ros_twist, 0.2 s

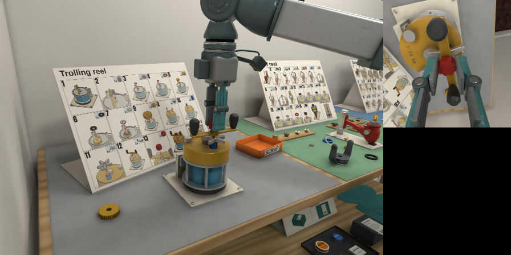R 537 -531 176, 0 0 -100, 15 99 0, 23. Base. Camera 846 -104 336, -48 -82 -32, -87 50 3

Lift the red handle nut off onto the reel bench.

twist: {linear: {x: 0.000, y: 0.000, z: 0.000}, angular: {x: 0.00, y: 0.00, z: 2.03}}
gripper: {position: 0.015}
cmd_vel: {linear: {x: 0.000, y: 0.000}, angular: {z: 0.00}}
